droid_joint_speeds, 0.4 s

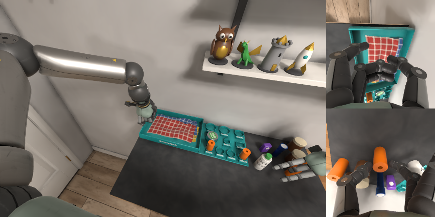R joints 85 70 -95 94 -67 0 -7, 543 -431 59, 19 12 -98, -51 86 1, 34, tips 0 -27 145, 23 102 129, 0 25 147, -23 102 129. L joints 110 44 -122 110 -61 -8 -28, 578 240 116, 31 0 -95, 95 -1 31, 0, tips 0 22 137, 23 -32 146, 0 20 110, -23 20 110. Torso joints 787. Base. Camera 134 24 648, 69 22 -69, 31 -95 0

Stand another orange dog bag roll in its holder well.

[0.00, 0.00, 0.00, 0.00, 0.00, 0.00, 0.00, 0.89, 0.000, 0.007, -0.003, 0.000, 0.000, 0.000, 0.000, -0.013, -0.004, 0.000, -0.004, 0.004, 0.00, 0.00, 0.00, 0.00, 0.00, 0.00, 0.00, 1.00, 0.000, 0.000, 0.000, 0.000, 0.000, 0.000, 0.000, 0.000, 0.000, 0.000, 0.000, 0.000, 0.000, 0.000, 0.000, 0.000]
